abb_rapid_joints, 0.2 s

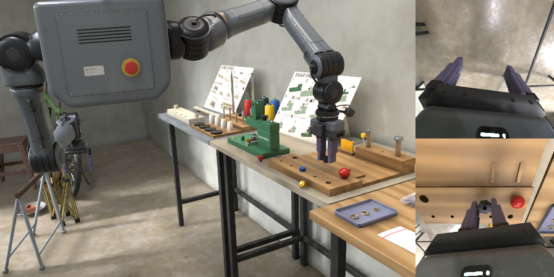R joints 132 63 90 112 49 3 -20, -74 -622 870, 1 0 -100, -91 -40 -1, 29. L joints 7 0 -4 95 3 -102 2, 469 220 759, 0 0 -100, 0 100 0, 94. Torso joints 417. Base. Camera -1126 -71 1268, 95 -16 -26, -19 -98 -7
T_ROB_R: MoveAbsJ [132.0,63.4,89.8,111.8,48.8,3.3,-20.3], vmax, fine, tool0;
T_ROB_R: g_MoveTo 28.8;
T_ROB_L: MoveAbsJ [6.5,0.0,-4.3,95.0,2.6,-101.5,1.8], vmax, fine, tool0;
T_ROB_L: g_MoveTo 94.0;
Set_torso [417.1];
Set_base [0.0,0.0,0.0];

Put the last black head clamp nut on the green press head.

T_ROB_R: MoveAbsJ [130.1,58.7,91.4,114.9,49.7,4.4,-31.0], vmax, fine, tool0;
T_ROB_R: g_MoveTo 0.0;
T_ROB_L: MoveAbsJ [6.6,0.0,-4.3,94.9,2.6,-101.5,1.7], vmax, fine, tool0;
Set_base [-0.1,0.0,0.0];
